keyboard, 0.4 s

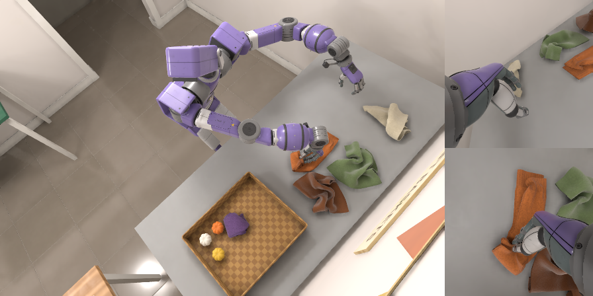R 152 1279 523, -62 76 -18, 73 65 22, 0, tips 15 38 125, 22 50 126, 4 48 126, -13 47 121. L 384 1159 809, 0 100 0, -71 0 71, 52, tips 14 -13 124, 21 -80 125, 4 -80 126, -13 -81 122. Base. Camera 1311, -17 89 42, 98 19 0

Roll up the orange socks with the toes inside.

R> d6 f1 w1 i2 q1 l7 thumb -1 -7 3 index 0 6 3 middle 0 5 2 ring 0 2 0
